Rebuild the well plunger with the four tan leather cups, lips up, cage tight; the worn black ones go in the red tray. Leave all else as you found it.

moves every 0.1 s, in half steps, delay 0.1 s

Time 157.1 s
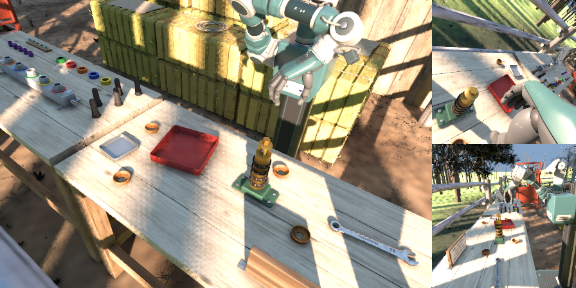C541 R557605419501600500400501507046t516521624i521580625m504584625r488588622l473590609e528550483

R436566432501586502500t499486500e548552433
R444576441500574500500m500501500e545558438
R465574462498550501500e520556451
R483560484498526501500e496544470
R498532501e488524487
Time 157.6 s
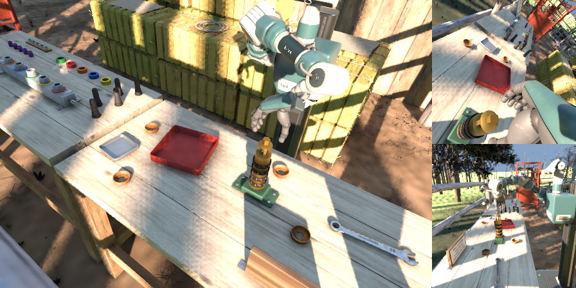C541 R544622405500600501422500563066t515506624i521587626m504587626r488588622l473590609e537565467

R501512504
hold
hold
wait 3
R503498503
hold
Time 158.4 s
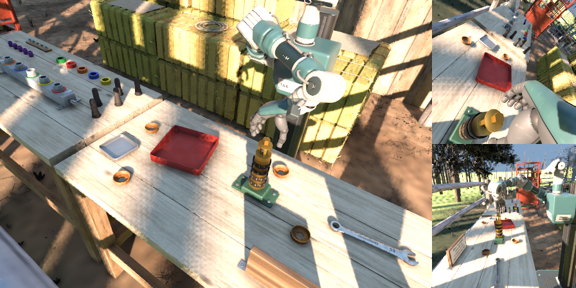C541 R543625405500600500423500564066t515506624i521587626m504587626r488588622l473590609e535568466

hold
hold
R499510498t500504500i500498500m500497500r500497500l500497500
R499522496t500506500i500496500m500495500r500495500l500494500e493520489
R500534494i500496500m500495500r500495500e488532485
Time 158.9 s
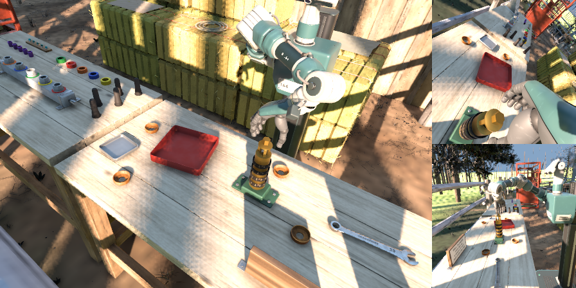C541 R543626405500600500423500564062t515508624i521586626m504585626r488586622l473587609e535568466

R499538496t500504500i500496500m500496500r500496500l500497500e483536484
R499544498t500505500i500498500e481540484
R501546502501500502500t501516498i500492499m500495499r500494500l500495500e480540487
R502540501t500503500i500496500m500495500r500495500l500495500e485534490
R502528501t500502500i500495500m500495500r500495500l500495500e488526493
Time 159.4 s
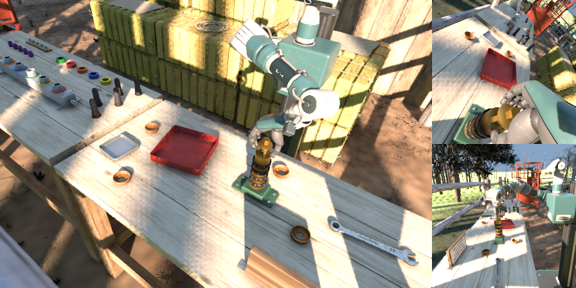C541 R543636404500600500423499564042t516521624i521578625m504578625r488579622l473580609e531576463

R501516502t499496501i500496500m500495500r500495500l500495500
Ri500499500m500499500r500494500l500495500
Rt501517497i500492499m500496499
R502498501498498501500t503534491i499485497m500493498
R502498501500490500500t504542485i499480495m500489497e492504502
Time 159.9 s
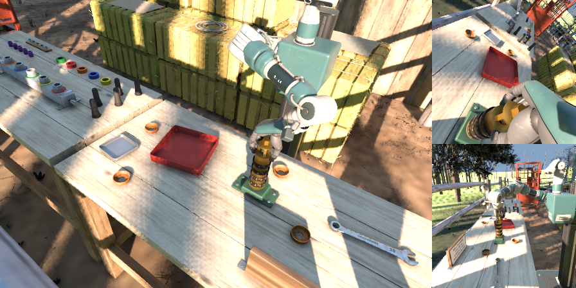C541 R543639404500600500423500564041t515519624i521575625m504575625r488571622l473574609e529579462

R501498502500478500500t504539485i499479495e483508505
R501498504500458500500t503541484i500476494m501485496r500497500l500497500e469514506
R499498504500442500500t502540484e454518513
R499498502500432500500i499475493e449514518
R499498502498432501500l500499500
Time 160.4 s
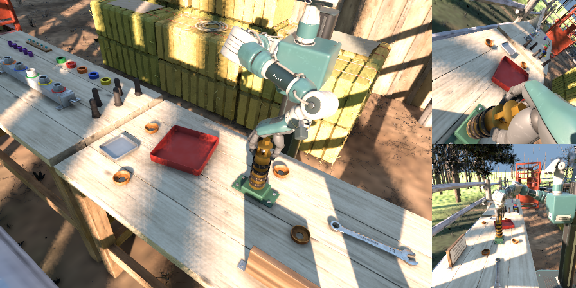C541 R544639403500600501407500537039t517521624i522575626m504575626r488568622l473571609e524581463

R499498502498442501500t501538485i499477494m501486496
R499498502500456500500t501537486i500478494m501487496
R499498502500476500500t500535487i500479495
Rt500534488i499480495m501488497
Rt500533489
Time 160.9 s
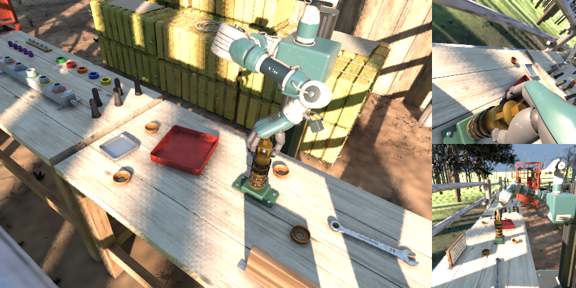C541 R544639404500600500400500500039t517521624i522575625m504575626r488568622l473570609e516581467

Rt500532489i499481496
hold
R501498502500488500500t500530490i499483496m501489497e500482508
R502498501500464500500t499529491e491468521
R503498503498434501500t500528491i499484496m501490497
R503498503500404500500t500527492
R501498504500386500500
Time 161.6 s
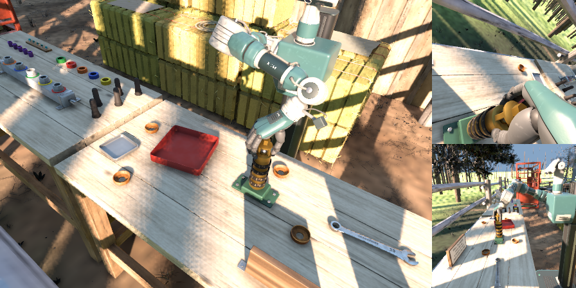C541 R544639404500600500403500477039t515521624i521575625m504575626r488568622l473570609e513576471

R501498504500378500500i500484497
R501498504500378500500t500526493i500485497
R501498502500376500500e418544572
R502498501499382498500
R502498501498392499500
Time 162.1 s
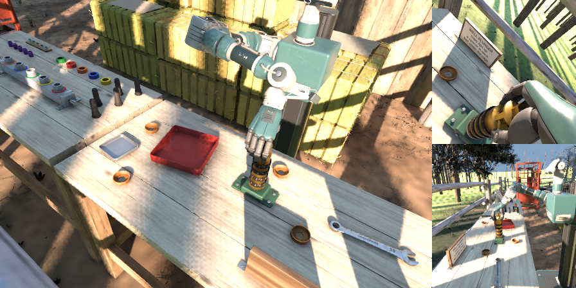C541 R544639404499600501468501405040t515521624i522575625m504575626r488568622l473570609e493582487

R502498501499402498500
R502498501500406500500
R502498501500408500500e489548497
R501498502500406500500e500544484
R500498500500402500500
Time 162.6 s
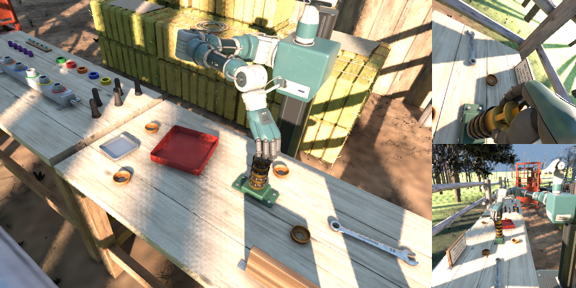C541 R544639405499600500551501414040t514521624i522575625m504576626r488568622l473570609e484595493

R502500499500394500500
R502500501500386500500t502526493e544540432
R502500501500380500500
R502500501500376500500
R502500501500378500500
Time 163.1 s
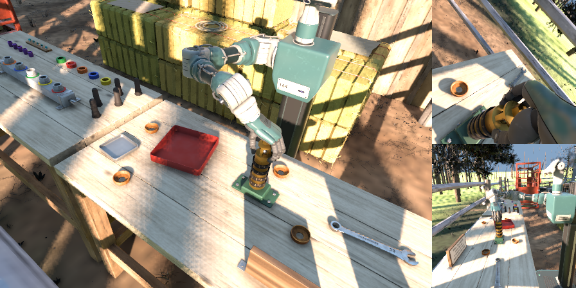C541 R544639405500600500599500487039t515521624i522575625m504576626r488568622l473570609e492605480

R504500501501398502500e590488426
R505498503501422502500
R505498503501454502500e546480471
hold
hold
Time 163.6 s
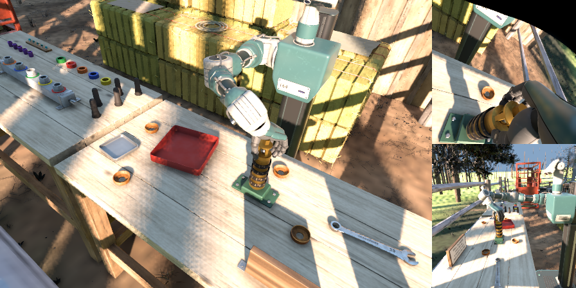C541 R543639404501600500580499560039t515520624i522574625m504575625r488568622l473570609e509603465

hold
Rt502522495i499489498m500493499
R505498503501506502500t501508499i499496500m500497500
R505498503501524502500t500499500i500501500m500501500
R505500503501550502500t500499500i500501500r500502500l500502500
R503500503501582502500t500500499i500502500m500502500r500503500l500503500e431508552
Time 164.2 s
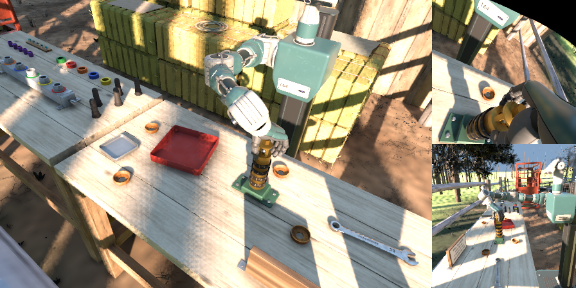C541 R544638404501600500582500557042t515517625i522574626m504575626r488568622l473570609e509603465

R502500501501608502500t501500500i500503500m500503500r500503500l500503500
R501498502501622502500t501497500i500505500m500505500r500506500l500506500e411490593
R502500501498626501500i500502500m500502500r500509500l500508500
R504498501498620501500t500499500
R506498500498612499500i499500500e465440568
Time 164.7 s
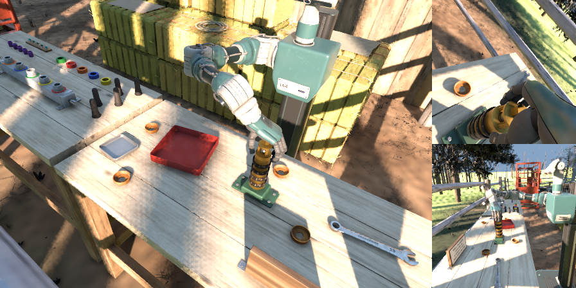C541 R544639405499600501596501473051t516514625i522579626m504580626r488576622l472578609e490601483

R506498498498602499500
R506498498498594501500l500501500e502414537
R506500498498590501500
R506498498500590500500
R504500501499590498500
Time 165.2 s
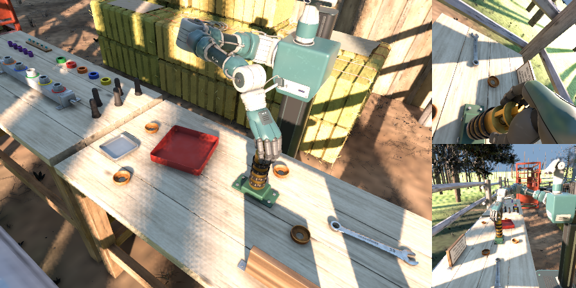C541 R544638404499600500542501409050t516514625i521579626m504579626r488579622l472581609e487584494

R504498499499592498500
R504500499500602500500
R503498497500612500500
R503500497500620500500
R502500499500624500500t499503500i500497500m500497500r500498500l500498500e593474431
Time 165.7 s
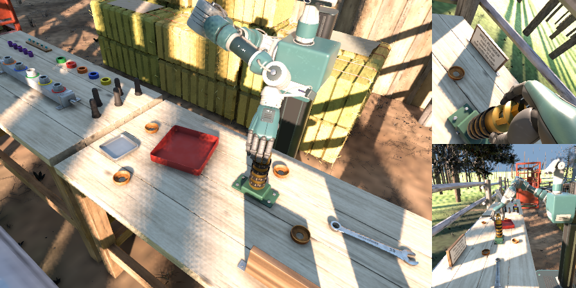C541 R544639404500600500461500408050t516514625i521579626m504579626r488579622l472581609e499569488

R502500499502626499500t499505500i500495500m500494500r500495500l500495500
R502498501502624499500t500505500i500494500r500495500l500495500
R504500501502604499500t500505500i500499500m500499500r500495500l500495500e551544434
R505500503502576499500t501504499i500498499m500498499r500494500l500494500e516568446
R503502503502524499500t501509498i500494499m500495498
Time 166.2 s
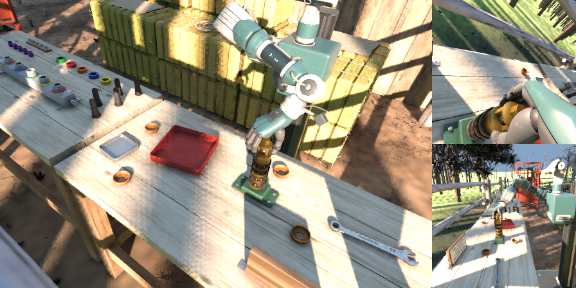C541 R544638403499600499401499485043t515518625i521576626m504576626r488574622l472576609e519569472

R504502505502472499500t501514497i500490498m500492498
R504500505500424500500t501515497i499490498
R503500503500394500500t500516497i499489498m500492498r500499500l500499500e421508553
R503498503500378500500t499515497
R503500503500374500500
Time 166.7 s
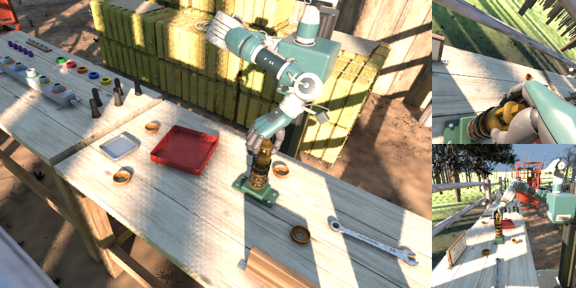C541 R544639404500600500409500458040t517520624i521575625m504575626r488569622l472571609e510574475

R503500503500374500500t498516497e408536575
R503500503500374500500
R503498503500382500500
R501500504500394500500e449552543
R501500502498402501500
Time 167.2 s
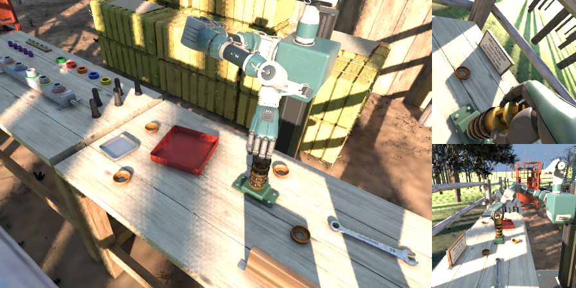C541 R544638404500600501491501400040t516520624i521575625m504575625r488569622l472571609e489584490

R501500502498402501500
R501500502499402498500e485578492
R500500500501400498500
R500500500500398500500
R500500500500394500500t498516497
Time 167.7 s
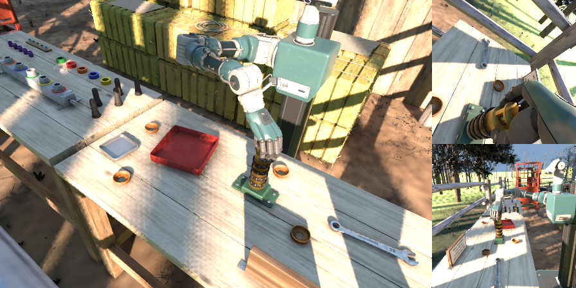C541 R544638405499600501568501427040t516520624i521575625m504575625r488569622l472570609e484599491

R500500500500386500500
R500500500502378499500e571518417
R502500499502374499500
R502500499502382499500e598488411
R504500499502404499500e586474435
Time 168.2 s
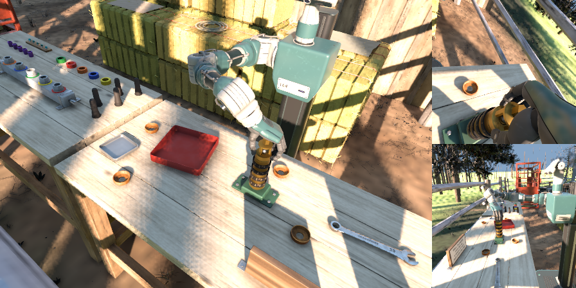C541 R544638405499600500599501516040t515520624i521574625m504575625r488569622l472570609e498606474

R504500501500434500500t497516497i500491499
R504500501500466500500
hold
hold
Rt498514497i500493499m501495499
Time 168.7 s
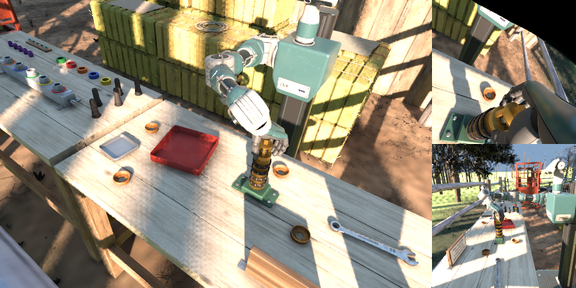C541 R543638405500600500579500562040t515519624i521574626m504575625r488569622l472570609e510603465

R506500500501506502500t499506499i500497499m500498499
R506500500501526502500t500499500i500501500m499500500e482498511
R506502500500550500500t500499500m500501500r500501500l500501500
R504502501500582500500t500499500i500502500m500502500r500503500l500503500e431504552
R502500501500606500500t501499500i500502500m500503500r500504500l500504500
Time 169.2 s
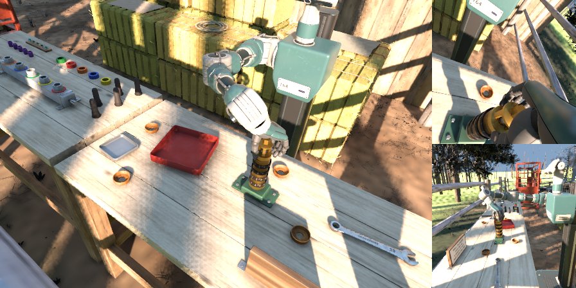C541 R544638404499600500588501548044t514516624i522575626m503575625r488569622l472571609e506603467

R501498504500620500500t501498500i500504500m500504500r500504500l500504500e412492588
R503498503499624498500m500502500
R504498501499620498500r500507500l500507500
R508498498498612499500e465440568
R508498498498602499500t500501500e486416554
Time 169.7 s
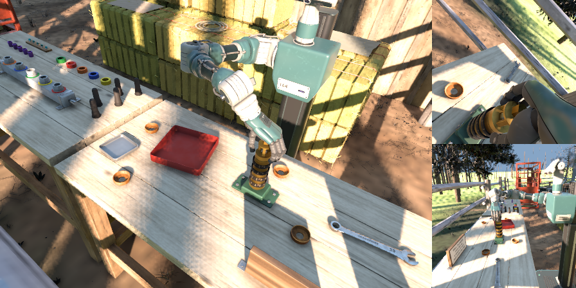C541 R544638405499600501589501455050t515514625i522579626m504579625r488575622l472577609e487600487

R506496500498594499500e502412539
R504498501500590500500
R504498499500590500500
R503498497500588500500
R506500498499592498500
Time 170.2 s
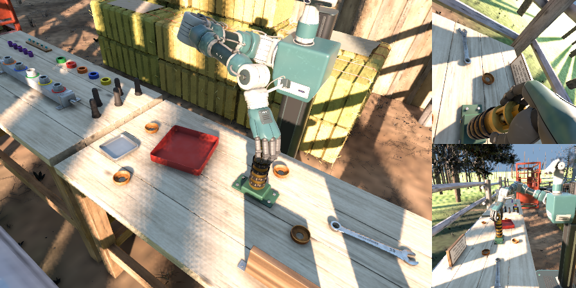C541 R544638405499600501528501404049t515515624i522579626m504579625r488579622l472581609e488579495

R504500499500604500500
R504500499500616500500
R503498497500622500500
R502500499500624500500t500504500i499496500m500496500r500497500l500497500
R502500499500624500500t500506500i499495500m500495500r500495500l500495500e595490429
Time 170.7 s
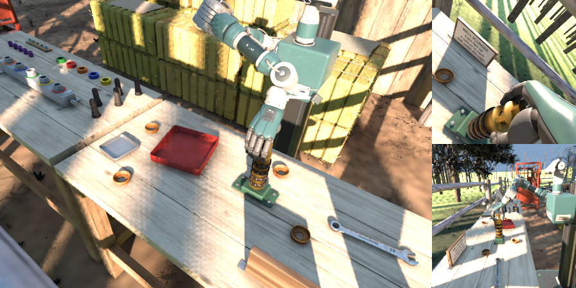C541 R544638404500600500443500418049t515515624i522579626m504579625r488579622l472581609e504567485

R502500501502620499500i500495500m500495500r500495500l500495500e580516428
R504500501502598499500t500501500i500499500m500499500r500494500l500494500e545548436
R503502503502566499500t501507499i500496499m501498499e511566449
R503502503502514499500t501513498i500493499m501496499
R504500505502464499500t502517496i499491498m500494498
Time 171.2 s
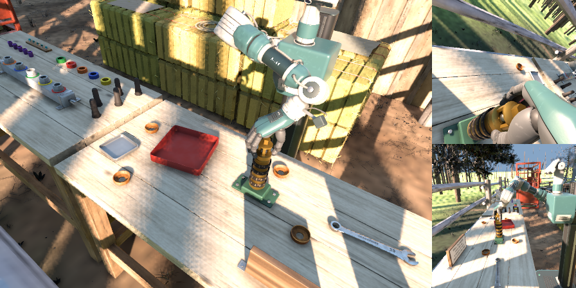C541 R544638403499600499400499492042t515519625i521576626m504577626r488572622l472573609e518572470

R504500505502418499500
R503500503500392500500t500516496i499489498m500492498r500498500l501499500e415514554
R503498503500378500500t498515497
R501498504500376500500r500499500e405532571
R501498504500376500500
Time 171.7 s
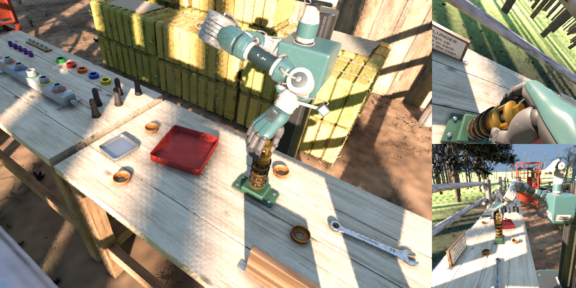C541 R544638404500600500425500433040t517521624i521576625m503576625r488569622l473572609e504575479

R503500503500378500500e423548567
R501500502500386500500
R501498502500396500500t497516497m501494499
R501500502499404498500
R500500500499408498500e479556506
